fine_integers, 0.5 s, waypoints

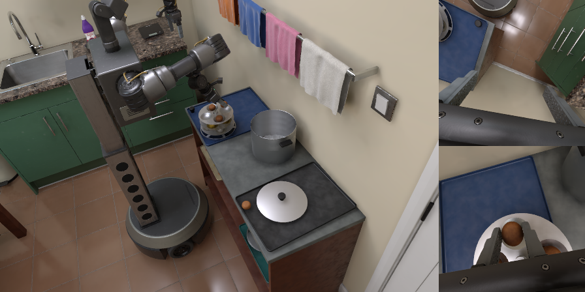R 490 -50 162, 56 -2 -83, -4 -100 0, 34. L 412 372 420, 0 0 -100, -16 99 0, 110. Base. Camera 46 -1363 1184, 20 69 -69, 91 -39 -12
48962,-4961,16208,29930,-534,9223,3435,41231,37227,41990,2571,-31287,58,11000,0,0,0

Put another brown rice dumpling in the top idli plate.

49145,-5107,13194,29909,-636,9159,3306,41249,37175,41998,2436,-31329,-58,11000,-1,1,-10
